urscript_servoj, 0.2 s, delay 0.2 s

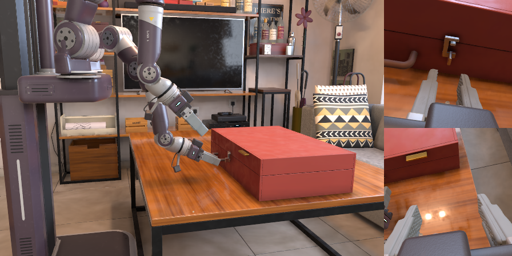R joints 26 16 52 115 -25 -45 -1, 413 -287 244, 67 0 -74, -1 -100 -1, 80. L joints -42 80 41 47 47 -56 -10, 537 -60 68, 90 -1 -43, -1 -100 0, 30. Torso joints 633. Base. Camera 178 -1238 423, 22 96 -18, 98 -22 0
servoj([0.4510, 0.2869, 0.9125, 2.0008, -0.4310, -0.7934, -0.0194]) # right
rq_move(38) # right
servoj([-0.7328, 1.3975, 0.7082, 0.8147, 0.8143, -0.9708, -0.1774]) # left
rq_move(174) # left
set_torso([0.633])
set_base([0.000, 0.000, 0.0000])

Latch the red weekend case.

servoj([-0.7714, 1.3665, 0.7505, 0.8520, 0.8349, -1.0101, -0.1429]) # left
set_base([0.000, 0.000, 0.0003])
